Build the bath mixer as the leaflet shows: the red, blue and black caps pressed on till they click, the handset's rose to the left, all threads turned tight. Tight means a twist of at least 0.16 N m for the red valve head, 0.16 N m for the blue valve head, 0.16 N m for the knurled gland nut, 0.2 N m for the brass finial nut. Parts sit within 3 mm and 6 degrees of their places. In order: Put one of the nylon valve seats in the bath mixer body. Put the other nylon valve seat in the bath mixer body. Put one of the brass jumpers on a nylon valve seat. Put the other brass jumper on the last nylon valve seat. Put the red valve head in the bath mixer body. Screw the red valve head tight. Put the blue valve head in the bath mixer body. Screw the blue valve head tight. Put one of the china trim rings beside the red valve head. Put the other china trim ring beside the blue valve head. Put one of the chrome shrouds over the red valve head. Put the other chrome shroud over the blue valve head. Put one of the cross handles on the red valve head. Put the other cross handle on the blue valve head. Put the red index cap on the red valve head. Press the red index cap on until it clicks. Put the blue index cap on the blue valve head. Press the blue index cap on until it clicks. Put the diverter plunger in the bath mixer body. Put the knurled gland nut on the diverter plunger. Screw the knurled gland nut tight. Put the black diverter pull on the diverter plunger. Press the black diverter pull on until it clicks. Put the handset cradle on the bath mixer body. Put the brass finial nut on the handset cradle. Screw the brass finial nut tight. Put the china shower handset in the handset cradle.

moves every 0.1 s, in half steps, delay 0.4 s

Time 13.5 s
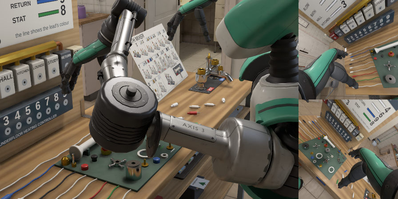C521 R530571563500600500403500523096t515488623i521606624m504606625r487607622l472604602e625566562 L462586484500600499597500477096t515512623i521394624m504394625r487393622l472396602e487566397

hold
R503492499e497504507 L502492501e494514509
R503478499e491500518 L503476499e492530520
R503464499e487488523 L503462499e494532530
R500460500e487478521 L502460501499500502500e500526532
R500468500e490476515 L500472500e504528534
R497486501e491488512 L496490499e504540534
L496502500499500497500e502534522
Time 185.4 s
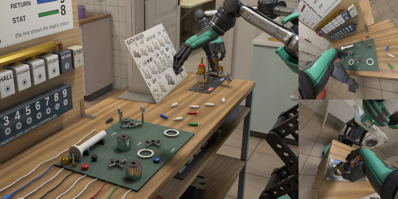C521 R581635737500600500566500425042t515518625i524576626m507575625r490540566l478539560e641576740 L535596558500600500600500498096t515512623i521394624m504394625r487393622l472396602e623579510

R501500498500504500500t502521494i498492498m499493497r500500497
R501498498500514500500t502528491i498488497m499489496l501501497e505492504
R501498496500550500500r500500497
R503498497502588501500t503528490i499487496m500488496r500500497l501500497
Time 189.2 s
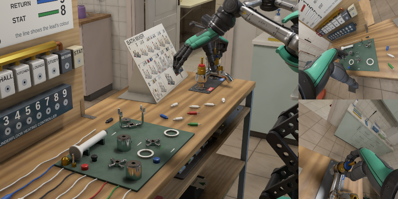C521 R581635737501600500562499578029t509525624i524570625m506569625r490543556l478542551e642565739 L535596557500600500600500498096t515512623i521394624m504394625r487393622l472396602e623578510

R502496501500404500500t504495500i499503500l501498505e572484529
R503500499500442500500t503499500m500501500r500499506l501499503
Rt502501500l501499505
R498500499500498500500r500499505l500499504
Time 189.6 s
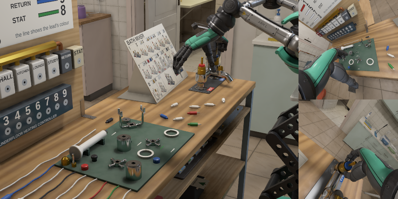C521 R580636737501600500521500598038t510521624i524574625m506574625r490542557l478542552e652562744 L534596557500600500600500498096t515512623i521394624m504394625r487393622l472396602e623579510

Rr500500502l500499503
Rt501503500i500497500m500498500r500500502l500499502
Rt501508500i500492500m500492500
R502500501500502500500t501511500i500488500m500489500
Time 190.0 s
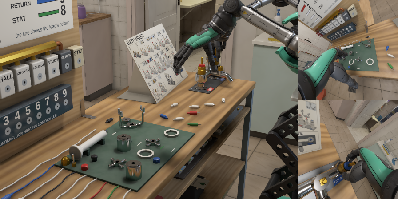C521 R581635737500600500485500599043t514518624i524576625m506576625r490541564l479540557e657560746 L535596557500600500600500498096t515512623i521394624m504394625r487393622l472396602e623580510

R500500500500504500500t500503501i500499500m500496501
Rt501507498i500499499m500501499r500500499l501501499
R498502499500504500500t502518495i499493498m500496498r500500497l501500497
R500500500499516502500t503526491i498487497m500490496l501500497
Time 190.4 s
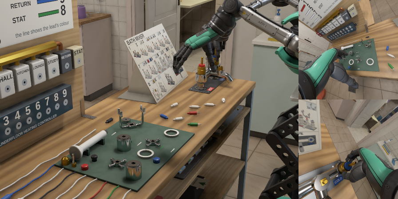C521 R581635737500600500486500599032t515523624i524570625m506571625r490540566l478539560e657560746 L535596557500600500600500498096t515512623i521394624m504394625r487393622l472396602e623580510

R499498502499554502500r500500497
R499500502500588500500t503522494i498487497m499489497r500500497l501500497e435512474
R502500501500604500500t504524492i498487496m499487496r500500497
R505500498500598500500t508525492m499485495r500500497l500500498e445516471
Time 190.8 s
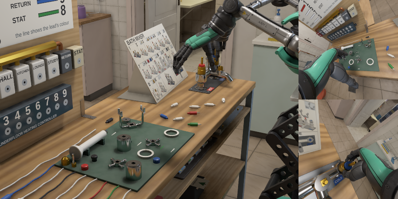C521 R581635736500600500492500600028t515526624i524569625m506569624r490540564l479539557e656561745 L535596557500600500600500498096t515512623i521394624m504394625r487393622l472396602e623580510

R508500497501562498500r500500497l500500498
Rt513525492i498491497m498483494l500501498
Rt516525492m498482493r500501498l500501498
hold
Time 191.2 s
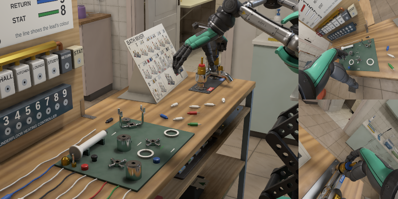C521 R579635737499600500549500587025t509528623i524565625m507571625r491540561l480539555e643564740 L534596558500600500600500498096t515512623i521394624m504394625r487393622l472396602e623579510

Rt512518495i497494498m500488496
Rt503505499i498498499m500497499r500499500
Rt499499500i499500500m500501500r500499501l500500501
Rt499498500i499500500m500501500
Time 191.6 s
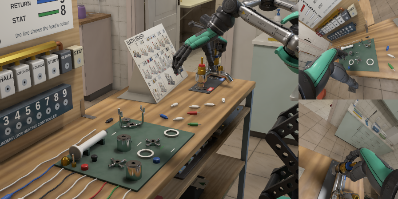C521 R579636737500600501563500577024t508528623i527565624m506571625r491541558l479540552e641564739 L534596558500600500600500498096t515512623i521394624m504394625r487393622l472396602e623579510

Rt499499500i500499500m500503501
Rt499498499i500500499m500504500
Rt501493500i499506500m500506500r500500501l500500501
Rt505491501i499510500m500506500r500500503l500500503
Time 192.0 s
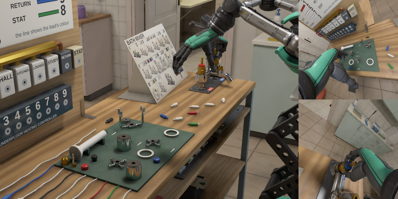C521 R581635737500600500564500577029t507526623i526568625m506571625r491540558l479540553e641564739 L534596558500600500600500498096t515512623i521394624m504394625r487393622l472396602e623579510

Rt506493502i498509501m500503500r500500503
Rt505497501i498504500m500499500l500500503
R502498501500498500500t503499500m500499500r499500502l500500503
R500496500500490500500t502500500m500499500l500500502
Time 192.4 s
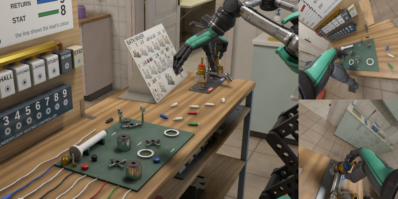C521 R581636737500600500564499577044t510518624i526575625m506579626r491540561l478540555e641565739 L534596557500600500600500498096t515512623i521394624m504394625r487393622l472396602e623579510

R500496500500480500500r500500502l500500502
R500494500500474500500r500500502
R502494501500470500500r500500502
R500494500500470500500l501499501
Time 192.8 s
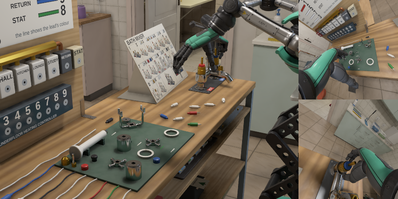C521 R581635737500600500562499579046t514516624i524577625m506578625r490540563l478540558e642564739 L534596557500600500600500498096t515512623i521394624m504394625r487393622l472396602e623579510

R500492500500470500500r500500501
R500492500498470499500
R502494501498470499500
R502494501500468500500
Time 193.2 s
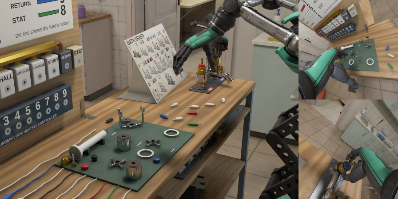C521 R581634737500600501541499591046t514516624i524577625m506577625r490540565l479539559e645563741 L535596557500600500600500498096t515512623i521394624m504394625r487393622l472396602e623579510

R500492500500466500500e523486507
R500490500500464500500
R500486500500462500500
R500480500500460500500
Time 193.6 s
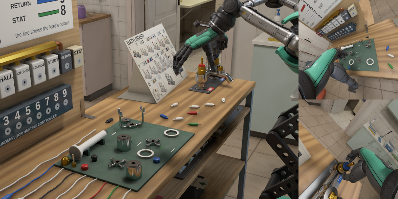C521 R581633737500600500519500598046t514516624i524577625m506577625r490540566l479539560e650561743 L534596557500600500600500498096t515512623i521394624m504394625r487393622l472396602e623579510

R502472501500464500500
R502450501500478500500
R500432500500492500500
R498436499e512476496
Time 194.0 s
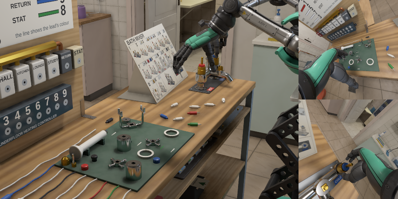C521 R580630737501600500493500600046t514516624i524577625m506577625r490540566l479539560e657559745 L534596557500600500600500498096t515512623i521394624m504394625r487393622l472396602e623580510

R500456500e508482497
R500478500e503488497
hold
hold
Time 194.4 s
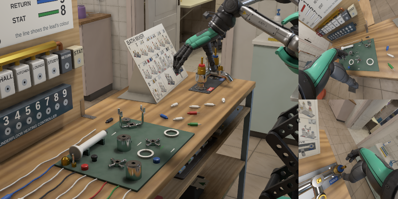C521 R581618737500600500483500599046t514516624i524577625m506577625r490540566l479539560e662555746 L535596557500600500600500498096t515512623i521394624m504394625r487393622l472396602e623579510

hold
B500501500
B500506500
B500512500
B500517500
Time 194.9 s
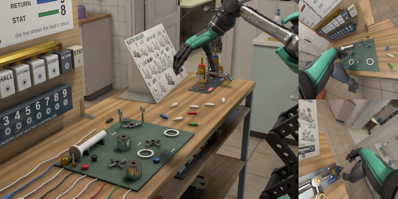C521 R581615737500600500483500599046t514516624i524577625m506577625r490540566l479539560e662554745 L534596558500600500600500498096t515512623i521394624m504394625r487393622l472396602e623579510

B500523500
B499529500
B499534500
B499538500
